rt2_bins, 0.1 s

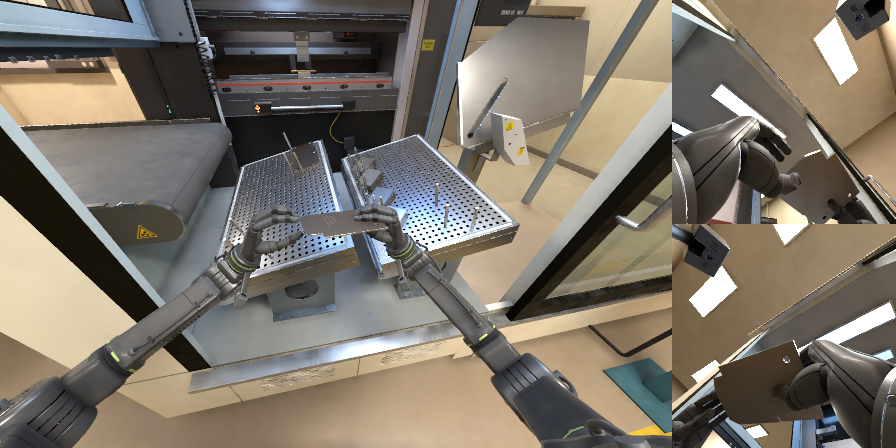R 487 -131 1008, 22 94 26, -8 -25 97, 0, tips 14 35 103, 18 45 105, 3 42 105, -10 41 102, -22 40 91. L 477 -2 1017, 1 -99 16, -5 -16 -99, 24, tips 12 -21 104, 18 -58 105, 3 -57 105, -10 -57 102, -23 -60 92. Camera 139 -17 1283, 77 -15 -62, -19 -98 0

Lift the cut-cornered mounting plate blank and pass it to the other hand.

0 128 128 128 128 128 128 255 127 128 128 128 128 128 128 128 128 128 128 128 128 128 128 129 120 127 128 129 128 200 128 128 128 128 129 128 128 129 128 128 129 128 128 129 128
